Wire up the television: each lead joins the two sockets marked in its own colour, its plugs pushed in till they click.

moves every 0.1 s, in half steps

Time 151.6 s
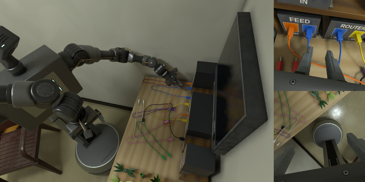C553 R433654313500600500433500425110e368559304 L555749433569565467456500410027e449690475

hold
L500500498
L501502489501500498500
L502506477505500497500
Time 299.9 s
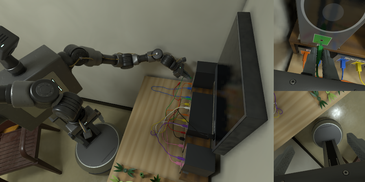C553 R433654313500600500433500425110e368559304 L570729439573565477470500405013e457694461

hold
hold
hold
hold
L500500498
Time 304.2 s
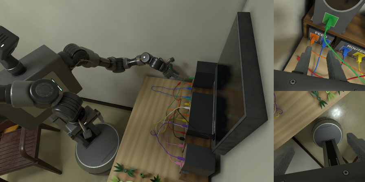C553 R432654313500600500433500425110e368559304 L552728443576564493490500400032e439705464

L456550513500460500500
L462552514500460500500
L466552513500460500500
L472552511500462500500
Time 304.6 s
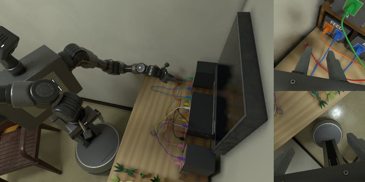C553 R432654313500600500433500425110e368560304 L544737445575564513517500401032e430710463

L484554510500464500500
L503552512500466500500e526494487
L517550512500470500500e539496474
L525552508500470500500e547498464
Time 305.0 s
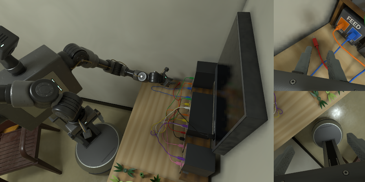C553 R432654313500600500433500425110e368559304 L544748448570565529538500408032e434710461

R500500500 L525546508502474500500e546496462
L520538507502476500500e542498461
L514526505500484500500e528498470
L505514503500492500500
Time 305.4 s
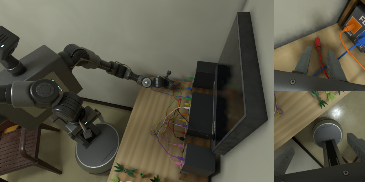C553 R433654313500600500433500425110e368559304 L548756449565564541553500415032e441709454

hold
hold
hold
L515514509
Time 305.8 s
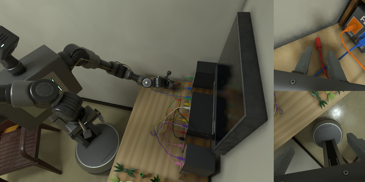C553 R432654314500600500433500425110e368559304 L548757449565564541553500415032e442709454

L527528518
L534536520498502500500
L534534520
L532530519
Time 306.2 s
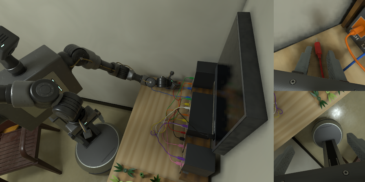C553 R433654314500600500433500425110e368559304 L555763453565565540553500415032e446709450

L527526516
L515516511
hold
hold
hold
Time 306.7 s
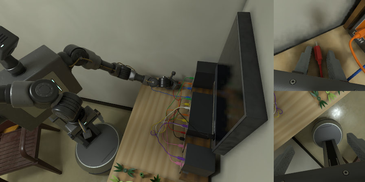C553 R432654313500600500433500425110e368559304 L557766455565565540552500415032e449707447

L502500500500500500468
hold
hold
L500500500
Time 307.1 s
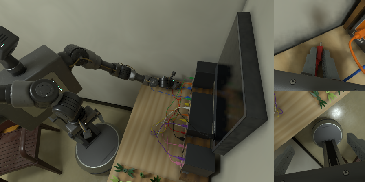C553 R432654314500600500433500425110e368559304 L558766455565565540552500415014e450707447

hold
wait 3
L499500502
hold
hold
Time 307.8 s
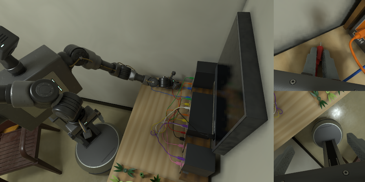C553 R432654313500600500433500425110e368559304 L558766455565565540552500415013e449707447

hold
L484478492
L465456484500502500500
L440434474501508498500e438514557
